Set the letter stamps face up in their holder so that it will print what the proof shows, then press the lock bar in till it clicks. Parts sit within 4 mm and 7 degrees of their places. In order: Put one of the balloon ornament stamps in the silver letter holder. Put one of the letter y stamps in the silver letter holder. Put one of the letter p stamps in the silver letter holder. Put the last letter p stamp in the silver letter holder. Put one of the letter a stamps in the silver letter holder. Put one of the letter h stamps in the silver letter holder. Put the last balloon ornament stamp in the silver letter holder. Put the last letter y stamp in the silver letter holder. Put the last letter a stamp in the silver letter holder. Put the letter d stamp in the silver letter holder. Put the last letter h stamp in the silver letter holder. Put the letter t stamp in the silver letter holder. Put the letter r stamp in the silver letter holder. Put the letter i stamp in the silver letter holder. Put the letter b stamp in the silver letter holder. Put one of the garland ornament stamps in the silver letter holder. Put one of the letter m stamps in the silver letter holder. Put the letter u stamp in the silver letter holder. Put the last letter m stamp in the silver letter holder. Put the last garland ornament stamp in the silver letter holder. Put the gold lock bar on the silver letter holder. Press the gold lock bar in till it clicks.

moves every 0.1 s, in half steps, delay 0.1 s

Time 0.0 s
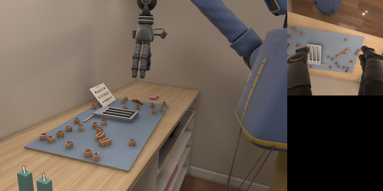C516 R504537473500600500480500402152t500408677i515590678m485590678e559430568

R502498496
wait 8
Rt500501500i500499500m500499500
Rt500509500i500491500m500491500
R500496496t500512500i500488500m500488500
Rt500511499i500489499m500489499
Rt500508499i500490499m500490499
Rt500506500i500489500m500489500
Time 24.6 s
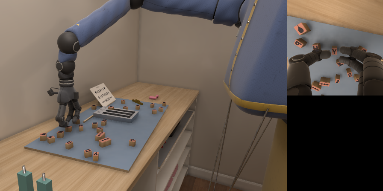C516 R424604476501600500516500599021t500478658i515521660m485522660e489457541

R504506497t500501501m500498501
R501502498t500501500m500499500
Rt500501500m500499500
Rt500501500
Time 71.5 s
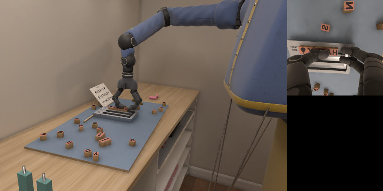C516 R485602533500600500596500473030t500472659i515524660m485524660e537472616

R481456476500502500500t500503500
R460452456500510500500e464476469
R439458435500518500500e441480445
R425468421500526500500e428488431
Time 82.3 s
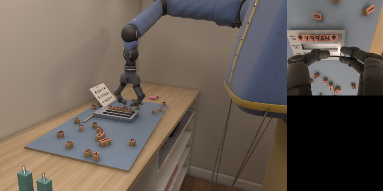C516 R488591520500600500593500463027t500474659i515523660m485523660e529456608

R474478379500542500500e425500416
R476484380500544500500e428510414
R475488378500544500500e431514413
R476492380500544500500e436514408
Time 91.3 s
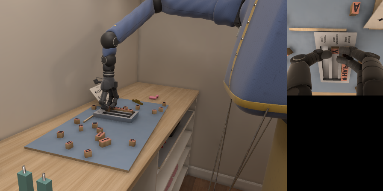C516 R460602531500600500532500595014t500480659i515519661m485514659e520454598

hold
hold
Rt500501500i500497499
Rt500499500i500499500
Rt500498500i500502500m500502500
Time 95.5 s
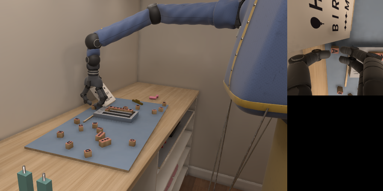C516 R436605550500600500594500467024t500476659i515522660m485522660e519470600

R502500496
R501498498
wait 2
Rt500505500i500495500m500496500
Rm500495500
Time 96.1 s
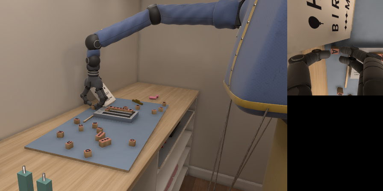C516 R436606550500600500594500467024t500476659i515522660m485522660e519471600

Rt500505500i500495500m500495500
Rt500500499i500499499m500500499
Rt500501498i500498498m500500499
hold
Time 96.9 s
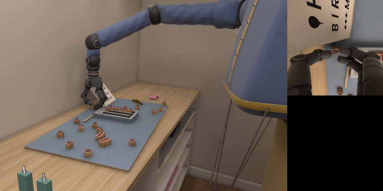C516 R436605549500600500594500467015t500480659i515519660m485517659e519470600

R511440492500478500500
R522440485500454500500
R534450475500434500500
R544462469500422500500
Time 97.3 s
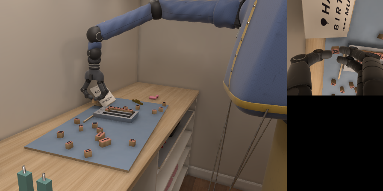C516 R438595548500600500599500485014t500481659i515519661m485515658e522462601

R550472466501420498500e506464501
R552482462501420498500e504464497
R553488461500418500500e504470497
R554496463500420500500e502480496
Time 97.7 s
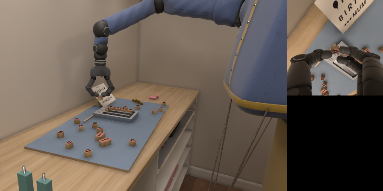C516 R448589541500600500590500544014t500481659i515519661m485515658e524453602

R553502465500422500500
R549508465500428500500
R544516469500436500500
R534522475501456498500
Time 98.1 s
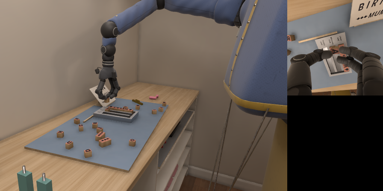C516 R459590534499600500550500586014t500481659i515519661m485515658e524448602

R527526480499476497500
R516520488498490499500
R509512496
R504502497500500500500
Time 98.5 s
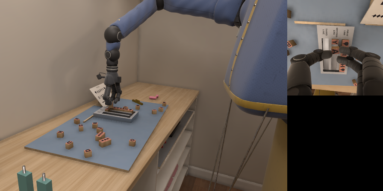C516 R465595530500600500529500596014t500481659i515519661m485515658e523450601

hold
hold
R501496498
hold
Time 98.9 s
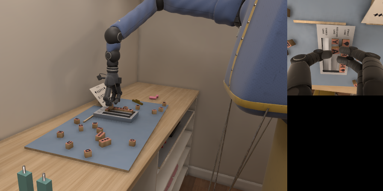C516 R465596530500600500529500596014t500481659i515519661m485515658e523451601

hold
hold
R501500498500506500500
R500502496500512500500e496508498
R500508496502512501500
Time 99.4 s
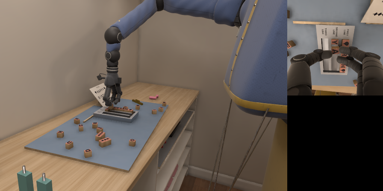C516 R465596530500600500532500595014t500481659i515519661m485515658e523451601

R499510497502510501500
R501512498
R502512496
R502514496
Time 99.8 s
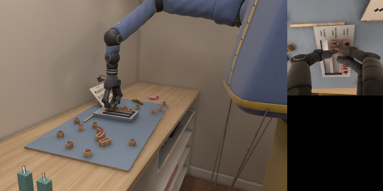C516 R465599530500600500538500593014t500481659i515519661m485515658e522453600

R501510498
R498506499
R498504499
R498502499
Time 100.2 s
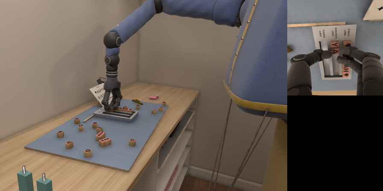C516 R464601530500600500537500593014t500480659i515519661m485515658e521455600

R498500499
hold
hold
Ri500496498
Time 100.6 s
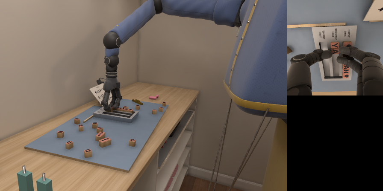C516 R464602530500600500537500593014t500480659i515519661m485515658e521455600

Rt500501499i500498499
Rt500499500i500501500m500501500
Rt500498500i500502500m500502500
Rt500496500i500504500m500504500
Rm500504500
hold
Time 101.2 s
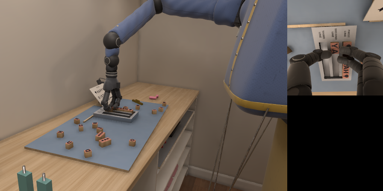C516 R464602530500600500537500593018t500478659i515521660m485517658e521455600

Ri500502500m500502500
R502496496
R502486496
R501474494500502500500
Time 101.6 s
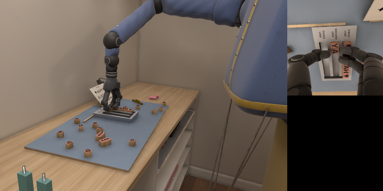C516 R464602530500600500537500593023t500476659i515523660m485520658e521455600

R501460478500506500500i500499500m500501501
R500450454500514500500m500502501e488474480
R498454419500538500500
R494462392500560500500m500501501
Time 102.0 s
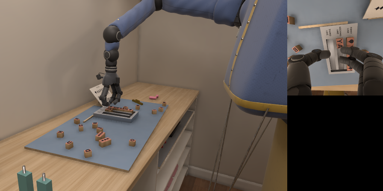C516 R463593523499600500546500589024t500476659i515523660m485521659e520451598

R494474385501572498500e450532446
R493482387499576497500
R496488389498578499500
R497490387500578500500
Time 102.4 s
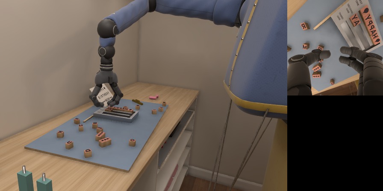C516 R462588498500600500586500551024t500476659i515523660m485522660e510455586

R497492387500576500500e451528423
R495496383500578500500e452528420
R494498381500582500500e454532416
R497502380500582500500
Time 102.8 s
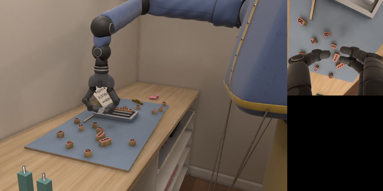C516 R460587474500600500600500494024t500476659i515523660m485522660e499460569

R496504377500584500500
R493510374498586499500
R494514376500584500500
R496520386500568500500e471494389
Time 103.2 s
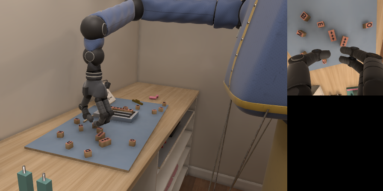C516 R459589447501600500576499435024t500476659i515523660m485522660e490470548

R499524402499548502500e479454388
R498524428499526502500e487464418
R500526454499512502500e493498453
R498516483e498508483
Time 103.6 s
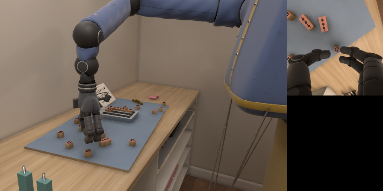C516 R458595428501600501552500415024t500476659i515523660m485522660e485466524

R499508497
R502502501
hold
hold
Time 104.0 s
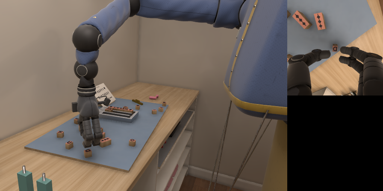C516 R458597427500600500552500414024t500476659i515523660m485522660e485467522

R501498498
hold
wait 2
R501506498
R501516498t500502499i500498499m500498499
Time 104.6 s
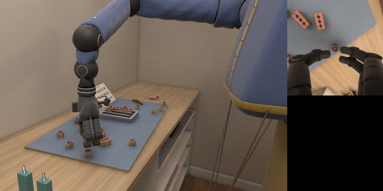C516 R458597427500600500552500414024t500476659i515523660m485522660e485467522

R502524496t500503500i500497500m500497500
R500528496t500502499i500499499m500499499
R502526496t500503499i500498499m500498499
R501520498t500499500i500499500m500499500
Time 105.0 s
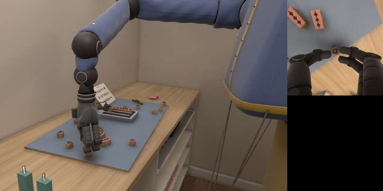C516 R457603426500600500552500414019t500479658i515521660m485520659e484471521

R501512498t500501500i500498500m500498500
R501506498t500502500i500497500m500498500
R501502498t500501500i500499500m500500501
Rt500500501i500501501
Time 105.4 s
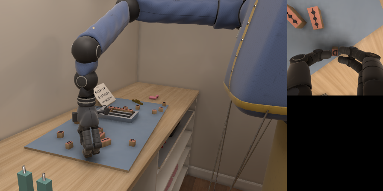C516 R457606426500600500552500414016t500480658i515518659m485518659e484473520

hold
hold
Rt500505500i500495500m500495500
hold
Rt500505500i500495500m500495500
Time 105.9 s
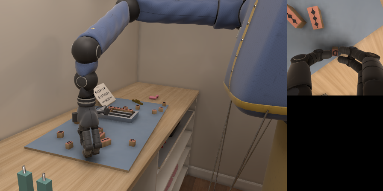C516 R457606426500600500552500414012t500482659i515517660m485517660e484473520

Rt500499500i500499500m500499500
Rt500501498i500498498m500498498
Rt500503498i500497498m500497498
R501492498t500503498
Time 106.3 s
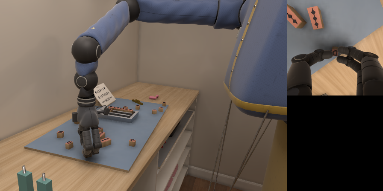C516 R457606426500600500552500414011t500482659i515515660m485515660e484473520

R503482499t500504498
R503464506m500497499
R504446518
R508442545500494500500e508456548
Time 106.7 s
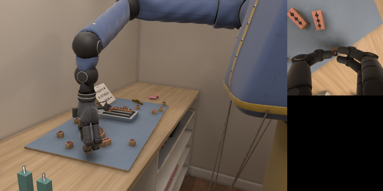C516 R457601428500600500552500414011t500482659i515515660m485515660e484471522

R512450584500484500500e516452579
R511462610500476500500e524456599
R515474624501472498500e531462607
R515478624501470498500
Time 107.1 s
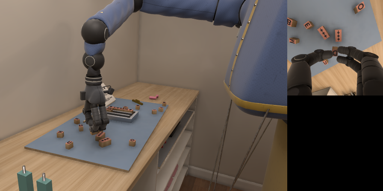C516 R459591447499600500563500422011t500482659i515515660m485515660e488460538

R515486624501470498500
R515490624501470498500
R513492623500470500500e549476599
R512496625502470501500e552476594
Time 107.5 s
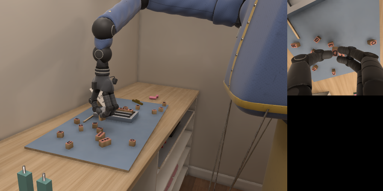C516 R463589475500600499579500439011t500482659i515515660m485515660e497454563

R514498626503470499500e553486590
R515502624501470498500e557490588
R515506624500470500500e561492585
R515512619502474501500e561498581
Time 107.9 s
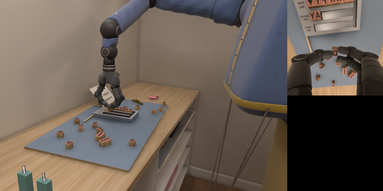C516 R465589503500600499591500458011t500482659i515515660m485515660e509449583

R512514609502480501500e557502572
R510516587503486499500e542508552
R508520561e528510536
R504518534
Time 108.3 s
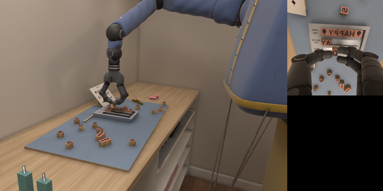C516 R468593526500600500596500472011t500482659i515515660m485515660e522449599

R502512513
R502504501
hold
hold
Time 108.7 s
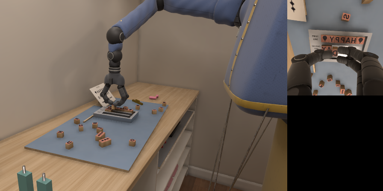C516 R468596529500600500596500471011t500482659i515515660m485515660e523451601

hold
R502498496500498500500
hold
hold
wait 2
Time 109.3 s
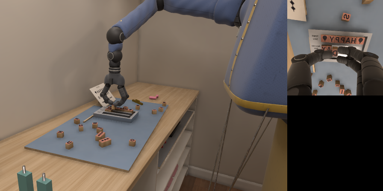C516 R468596529500600500596500472011t500482659i515515660m485515660e523451601

R501498498
R501502498
R499508497
R499510497
R501512498499502502500
